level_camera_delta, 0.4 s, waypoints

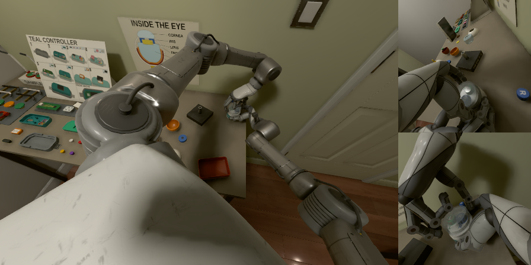R 196 595 564, -75 47 46, 52 1 85, 64, tips 12 8 134, 26 87 135, 7 88 135, -11 47 60. L 190 554 564, 0 100 0, 96 0 27, 74, tips 11 -6 134, 25 -96 136, 7 -96 135, -11 -44 70. Base. Head 50 54. Camera 623, 0 81 58, 100 0 0

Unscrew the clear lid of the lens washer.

R500501500500500500485t503548489i497474495m498475493r500500500 L500500500500584500499t500500500i500500500m500500500r500501501 B500500500
